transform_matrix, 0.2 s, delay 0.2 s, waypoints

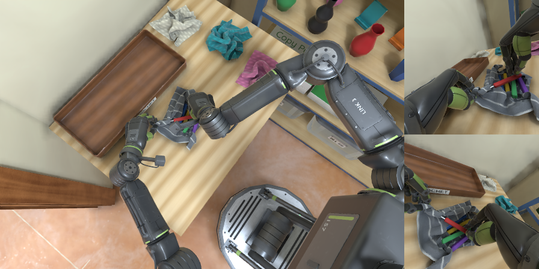R 570 -133 56, 7 8 -99, 76 -64 0, 1, tips 14 38 124, 22 53 126, 4 54 125, -13 55 122, -27 57 109. L 652 -25 47, 0 -49 -87, -67 65 -37, 0, tips 16 -44 122, 21 -57 125, 4 -54 124, -12 -52 122, -27 -54 109. Base. Camera 375 97 933, 14 -21 -97, -81 -59 1
right matrix: 0.641 0.765 0.072 0.570 0.760 -0.645 0.082 -0.133 0.109 0.002 -0.994 0.056; gripper: 0.001; thumb: 0.014 0.038 0.124; index: 0.022 0.053 0.126; middle: 0.004 0.054 0.125; ring: -0.013 0.055 0.122; little: -0.027 0.057 0.109
left matrix: -0.745 -0.667 -0.003 0.652 -0.579 0.649 -0.493 -0.025 0.331 -0.366 -0.870 0.047; gripper: 0.000; thumb: 0.016 -0.044 0.122; index: 0.021 -0.057 0.125; middle: 0.004 -0.054 0.124; ring: -0.012 -0.052 0.122; little: -0.027 -0.054 0.109
base: 0.000 0.000 0.000

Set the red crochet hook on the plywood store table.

right matrix: 0.640 0.765 0.068 0.576 0.761 -0.643 0.080 -0.122 0.105 0.001 -0.995 0.058; gripper: 0.019; thumb: 0.014 0.030 0.124; index: 0.021 0.065 0.125; middle: 0.004 0.063 0.125; ring: -0.013 0.063 0.122; little: -0.027 0.066 0.109
left matrix: -0.743 -0.669 0.001 0.652 -0.583 0.646 -0.492 -0.025 0.329 -0.366 -0.870 0.046; thumb: 0.017 -0.051 0.119; index: 0.020 -0.051 0.123; middle: 0.004 -0.053 0.123; ring: -0.012 -0.053 0.122; little: -0.027 -0.053 0.109
base: 0.000 -0.001 0.000
